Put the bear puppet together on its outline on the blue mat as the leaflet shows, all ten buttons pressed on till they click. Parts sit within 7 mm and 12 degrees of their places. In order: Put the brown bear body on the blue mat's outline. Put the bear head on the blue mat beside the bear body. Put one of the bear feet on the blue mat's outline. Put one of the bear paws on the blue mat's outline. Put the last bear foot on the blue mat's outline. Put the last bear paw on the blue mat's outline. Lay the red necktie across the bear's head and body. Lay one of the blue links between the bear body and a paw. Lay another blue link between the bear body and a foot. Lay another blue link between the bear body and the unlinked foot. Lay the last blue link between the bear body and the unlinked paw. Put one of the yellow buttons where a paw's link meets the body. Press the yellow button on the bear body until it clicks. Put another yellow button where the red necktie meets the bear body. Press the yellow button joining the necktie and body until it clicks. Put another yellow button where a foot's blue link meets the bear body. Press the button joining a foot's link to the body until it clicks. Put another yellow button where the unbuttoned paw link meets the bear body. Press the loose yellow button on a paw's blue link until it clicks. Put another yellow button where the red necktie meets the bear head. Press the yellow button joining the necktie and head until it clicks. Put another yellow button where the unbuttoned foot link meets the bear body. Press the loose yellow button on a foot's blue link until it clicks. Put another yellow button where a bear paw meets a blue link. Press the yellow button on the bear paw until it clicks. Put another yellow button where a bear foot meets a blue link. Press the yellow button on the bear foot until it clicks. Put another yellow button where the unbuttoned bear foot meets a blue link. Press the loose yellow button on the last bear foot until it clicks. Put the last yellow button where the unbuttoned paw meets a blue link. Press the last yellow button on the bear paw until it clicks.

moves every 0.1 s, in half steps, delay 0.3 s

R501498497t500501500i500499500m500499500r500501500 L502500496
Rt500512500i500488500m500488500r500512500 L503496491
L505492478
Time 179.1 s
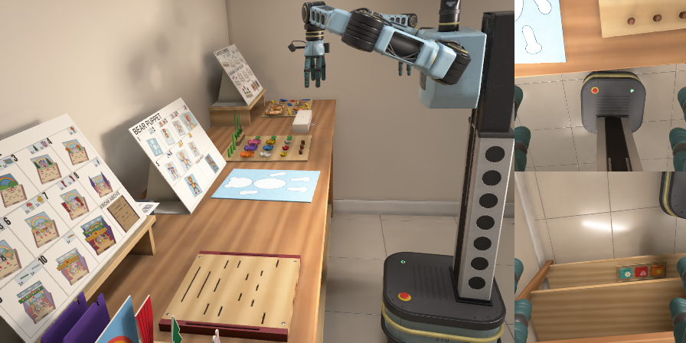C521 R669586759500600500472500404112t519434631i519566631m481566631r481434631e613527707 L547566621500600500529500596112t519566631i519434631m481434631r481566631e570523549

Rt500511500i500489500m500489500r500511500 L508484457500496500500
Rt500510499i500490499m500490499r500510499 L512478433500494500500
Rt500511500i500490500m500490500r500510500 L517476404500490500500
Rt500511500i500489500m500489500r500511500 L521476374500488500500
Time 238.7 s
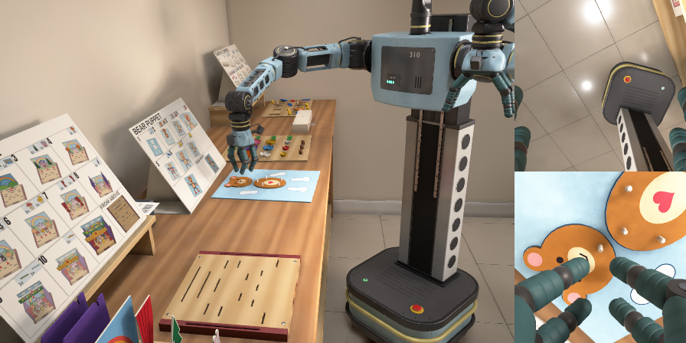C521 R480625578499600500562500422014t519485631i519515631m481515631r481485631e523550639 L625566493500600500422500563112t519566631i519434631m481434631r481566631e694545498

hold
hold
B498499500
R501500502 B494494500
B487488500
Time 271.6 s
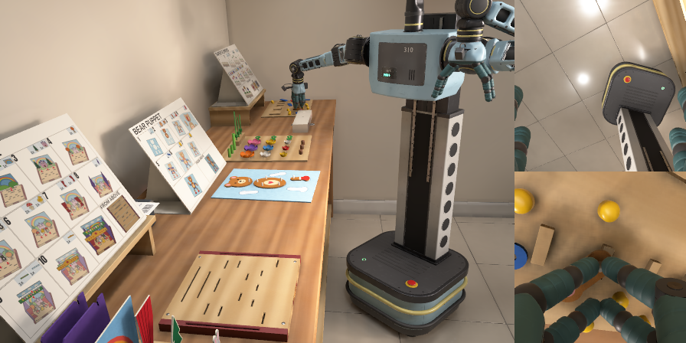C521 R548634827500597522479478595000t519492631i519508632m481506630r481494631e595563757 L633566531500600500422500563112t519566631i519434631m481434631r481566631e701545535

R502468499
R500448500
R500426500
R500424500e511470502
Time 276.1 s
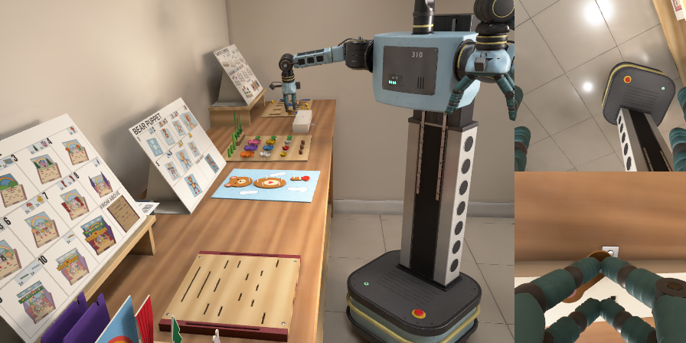C521 R531618746506598519513480597000t519493631i519508632m481506630r481494631e600555714 L624566487500600500423500563112t519566631i519434631m481434631r481566631e693544491

R456496331494560502500e437516502
R456496331493560504500e428518499
R457496333495558503500e422512498
R457496333496558505500e412508492
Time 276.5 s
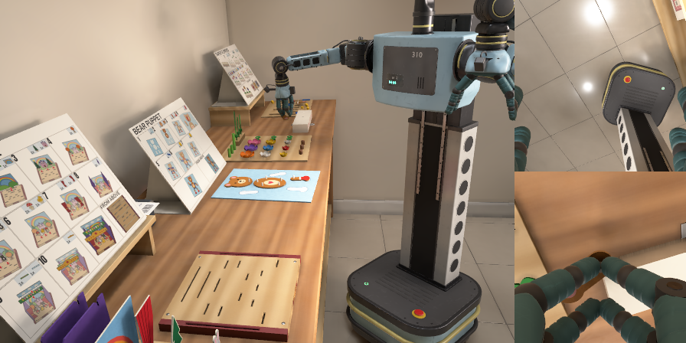C521 R525618719510599514544483588000t519493631i519508632m481506630r481494631e595556714 L624566487500600500423500563112t519566631i519434631m481434631r481566631e693544491

R458498332495558503500e404504488
R458496332496560505500e397500481
R458496332496560505500e390490473
R458496332496558505500e382486461
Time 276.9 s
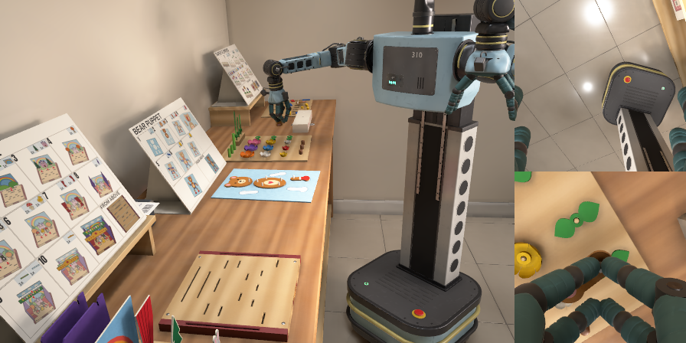C521 R517617692511599508570486570000t519493631i519508632m481506630r481494631e583558714 L624566487500600500423500563112t519566631i519434631m481434631r481566631e693544491

R458498332496558505500
R458496332497558507500
R461498332497560507500
R460498331497560507500
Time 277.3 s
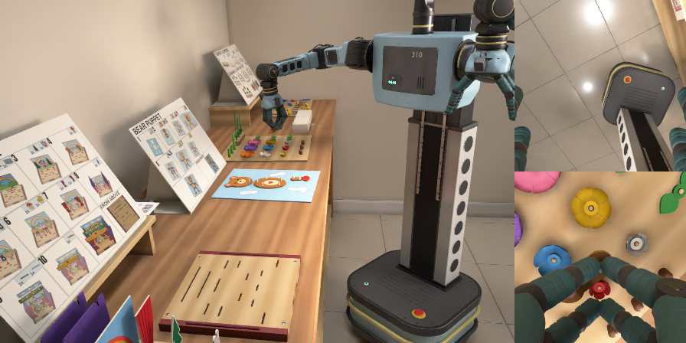C521 R511617665511599504589489544000t519493631i519508632m481506630r481494631e565557710 L624566487500600500423500563112t519566631i519434631m481434631r481566631e693544491

R463502331499560506500
R460504331499558506500
R462506330499558506500
R461506328498558508500e416472359
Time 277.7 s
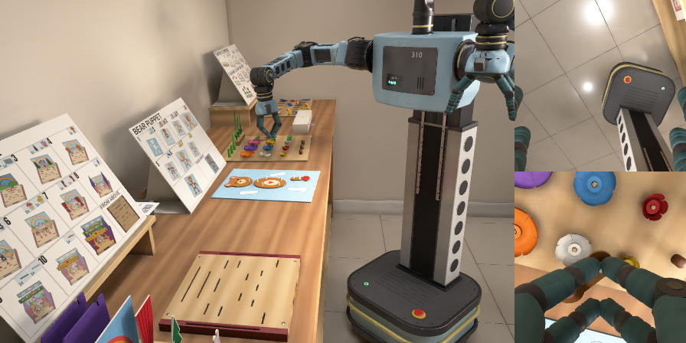C521 R504617638508600501599492513000t519493631i519508632m481506630r481494631e546552698 L624566487500600500423500563112t519566631i519434631m481434631r481566631e693544491

R461506328500560507500e429476346
R461506328500560507500e445482340
R462510330500558507500
R463520331500554507500
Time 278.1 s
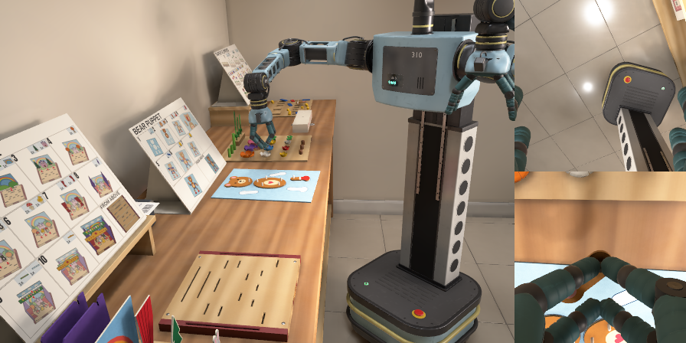C521 R498618611506600500598494481000t519493631i519508632m481506630r481494631e529546678 L624566487500600500423500563112t519566631i519434631m481434631r481566631e693544491

R464532337500548507500
R471544355499534506500
R476548378499520506500
R482542409
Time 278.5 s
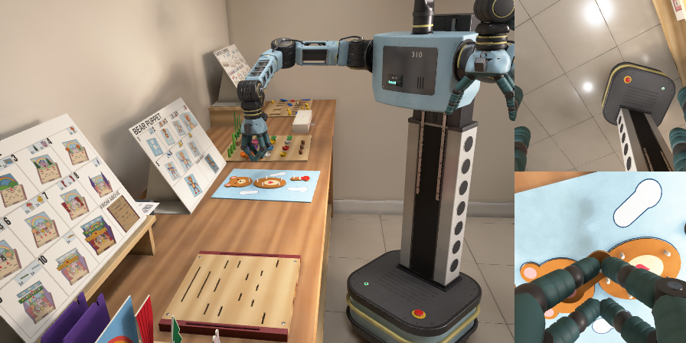C521 R491620584503600500587497451000t519493631i519508632m481506630r481494631e522545651 L624566487500600500423500563112t519566631i519434631m481434631r481566631e693544491

R487532435
R493518459
R496510479
R497504492499500503500
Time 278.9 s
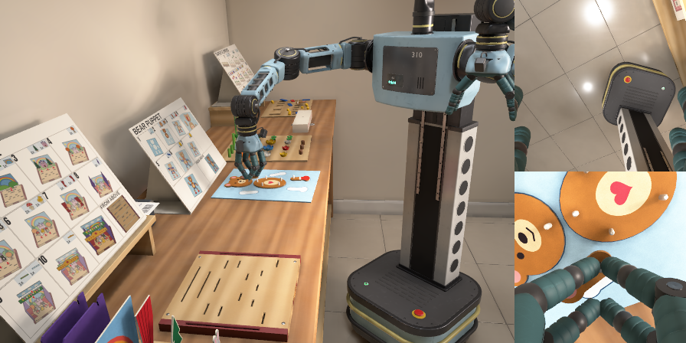C521 R487628564502600501579499439000t519493631i519508632m481506630r481494631e524552627 L624566486500600500423500563112t519566631i519434631m481434631r481566631e693544491

Rt500505498i500490496m500495498r500506498
R500500500t500504499i500492497m500497499r500504499
hold
Rr500504498
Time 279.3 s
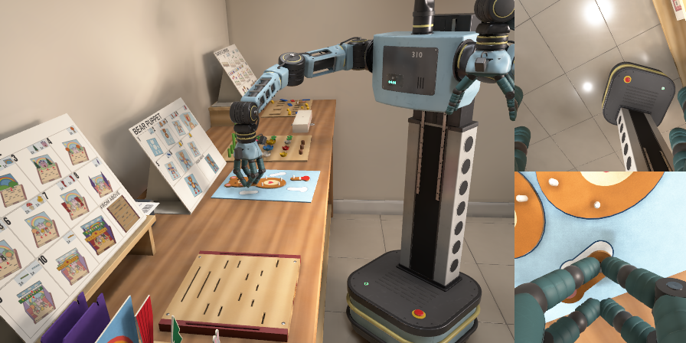C521 R486630558501600500579500438000t519493631i519508632m481506630r481494631e526555620 L624566487500600500423500563112t519566631i519434631m481434631r481566631e693544491

Rt500505498
hold
hold
R502498506
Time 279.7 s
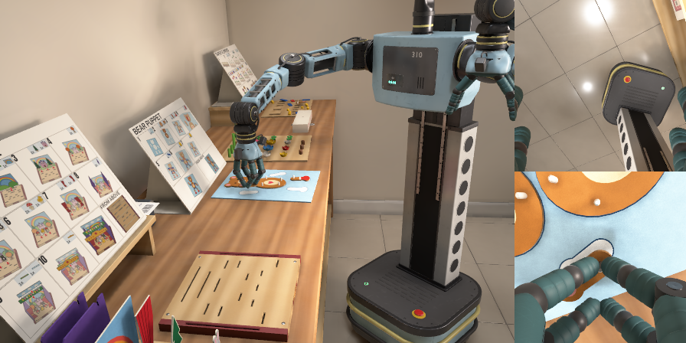C521 R485630558500600500579500439000t519492632i519508632m481506631r481493631e527555620 L624566487500600500423500563112t519566631i519434631m481434631r481566631e693544491

hold
hold
hold
hold
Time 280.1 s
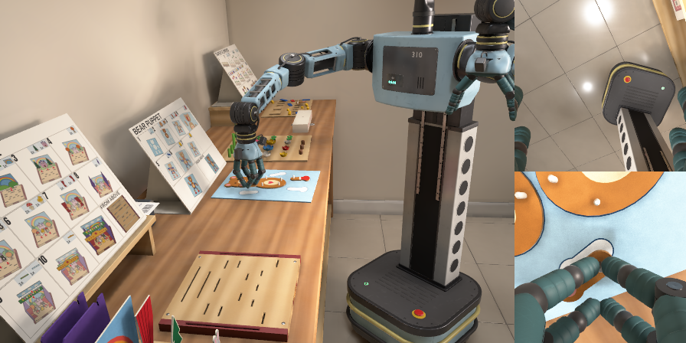C521 R486630558500600500579500439000t519492632i519509632m481506631r481493631e526555620 L624566487500600500423500563112t519566631i519434631m481434631r481566631e693544491

R502510503
R504522502
R505528504
R504528502
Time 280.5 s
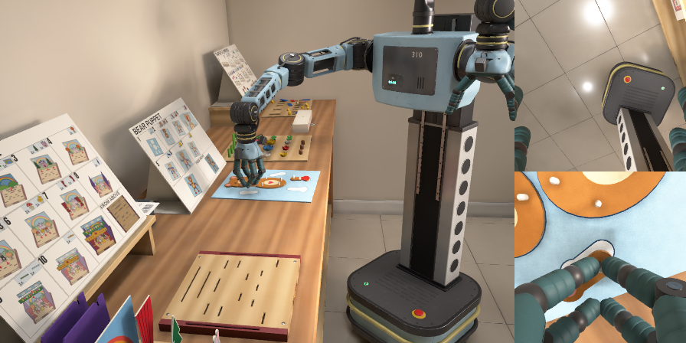C521 R485630558500600500579500439000t519492632i519509632m481506631r481493631e526555620 L624566487500600500423500563112t519566631i519434631m481434631r481566631e693544491

R502522503
R502516503
hold
hold
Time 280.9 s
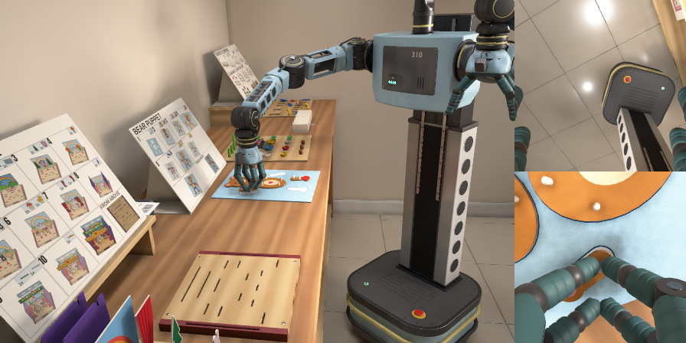C521 R486635558500600500579500438000t519492632i519509632m481506631r481493631e527557619 L624566487500600500423500563112t519566631i519434631m481434631r481566631e693544491

hold
hold
Rt500502499i500496498m500498499r500502499
Rt500501500i500501500m500501500r500501500
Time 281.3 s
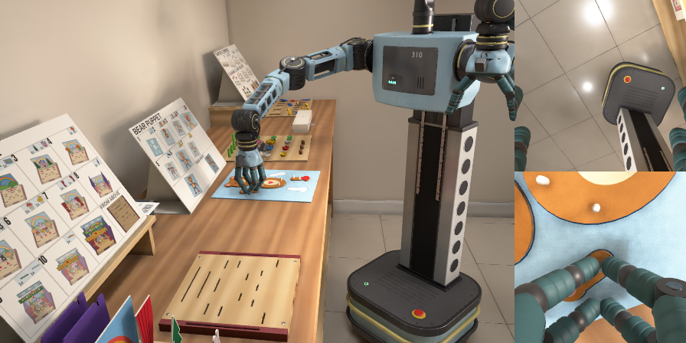C521 R486636558500600500579500439000t519492632i519509632m481506631r481493631e527558619 L624566487500600500423500563112t519566631i519434631m481434631r481566631e693544491

Rt500498500i500502500m500502500r500498500
Rt500496500i500504500m500504500r500496500
Rt500492499i500507499m500507500r500492500
Ri500506499
Rt500496499i500503499m500505500
Rt500499500
Rt500501500
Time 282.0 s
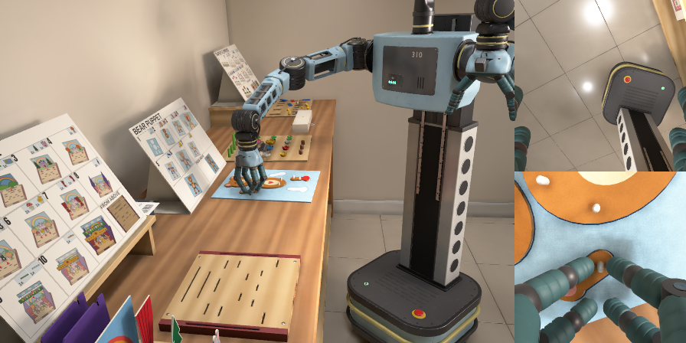C521 R486636558500600500579500439011t519486632i519514632m481511631r481488631e527558619 L624566487500600500423500563112t519566631i519434631m481434631r481566631e693544491

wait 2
R501494502
R501488502
R501474502
R502460503
R500444504
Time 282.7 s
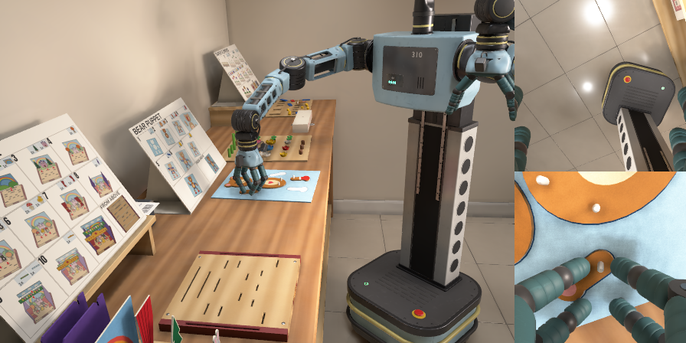C521 R486636558500600500579500438014t519485631i519515631m481515631r481485631e527558619 L624566487500600500423500563112t519566631i519434631m481434631r481566631e693544491

R500438504
R500446504
R502462503
hold
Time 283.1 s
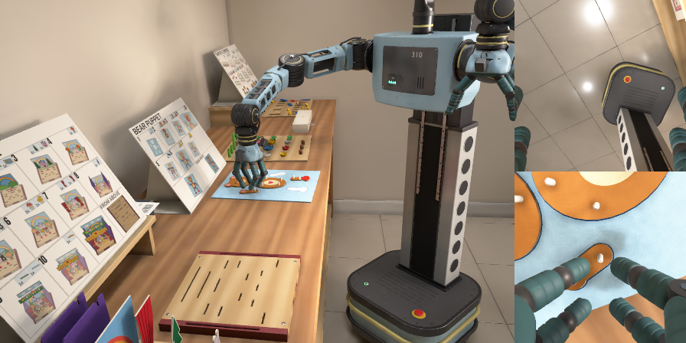C521 R486631558500600500579500439014t519485631i519515631m481515631r481485631e526555621 L624566487500600500423500563112t519566631i519434631m481434631r481566631e693544491

R501490502
hold
hold
hold
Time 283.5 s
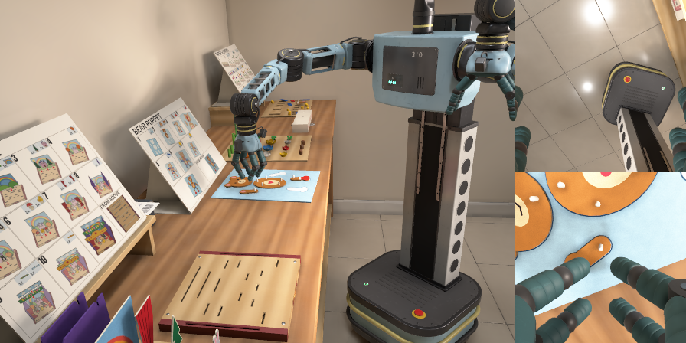C521 R486624558500600500579500439014t519485631i519515631m481515631r481485631e525551622 L624566487500600500423500563112t519566631i519434631m481434631r481566631e693544491

hold
B496497500
B490491500
B482483501
B475476501
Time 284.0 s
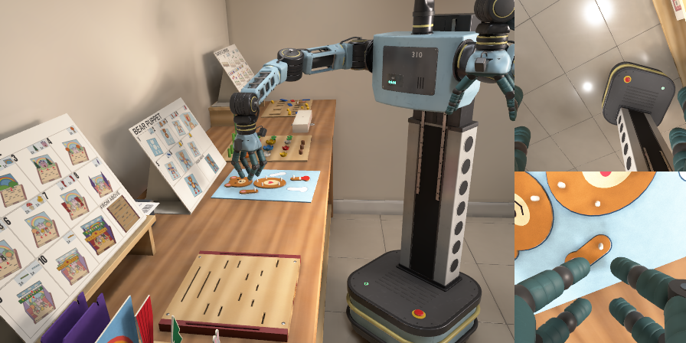C521 R486623558500600500579500438014t519485631i519515631m481515631r481485631e525551622 L624566487500600500423500563112t519566631i519434631m481434631r481566631e693544491

B469471501
B463466501
B458461501
B454457501
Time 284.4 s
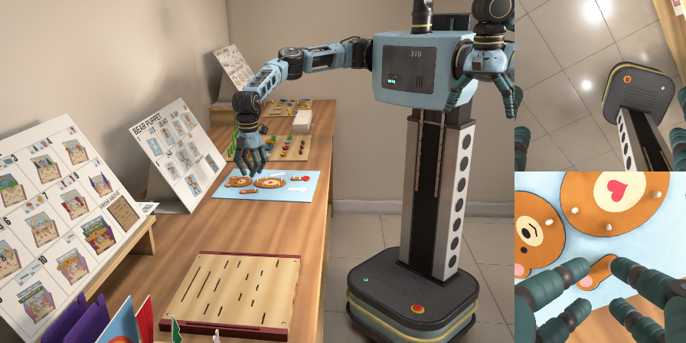C521 R488624567500600501579500439014t519485631i519515631m481515631r481485631e527551632 L626566495500600500422500563112t519566631i519434631m481434631r481566631e695544500

B452455501
B450453501
B449452501
B449452502
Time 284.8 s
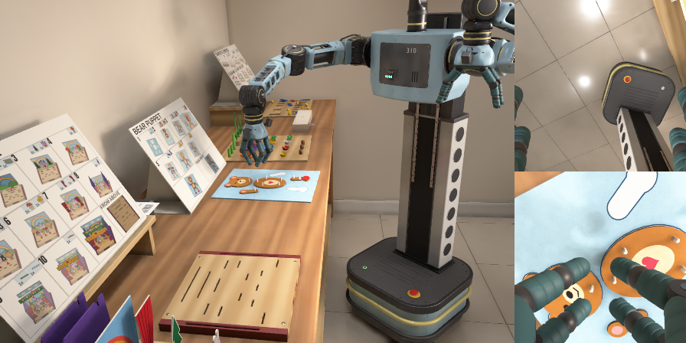C521 R492623590500600500579500439014t519485631i519515631m481515631r481485631e531551654 L631566519500600500422500563112t519566631i519434631m481434631r481566631e700544524

B450454502
B453457501
B457460501
B461464501
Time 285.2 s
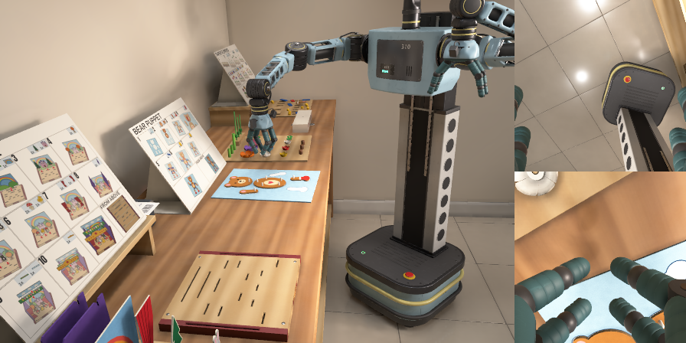C521 R497623619500600500579500439014t519485631i519515631m481515631r481485631e536551683 L636566548500600500422500563112t519566631i519434631m481434631r481566631e705544553

B466469501
B473475500
B480481500
B487488500
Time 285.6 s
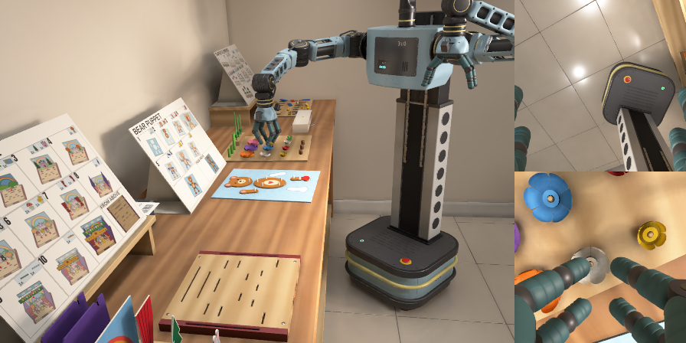C521 R502623644500600500580500439014t519485631i519515631m481515631r481485631e541551707 L641566574500600500422500562112t519566631i519434631m481434631r481566631e710544578

B494494501
hold
hold
hold
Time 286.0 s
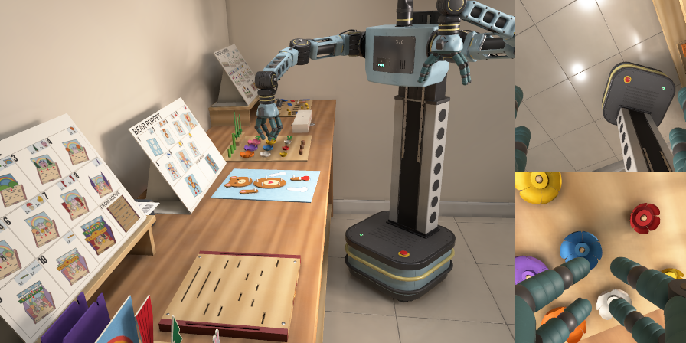C521 R504623656500600500580500440014t519485631i519515631m481515631r481485631e543551719 L643565586500600500422500562112t519566631i519434631m481434631r481566631e712544591

hold
hold
hold
hold
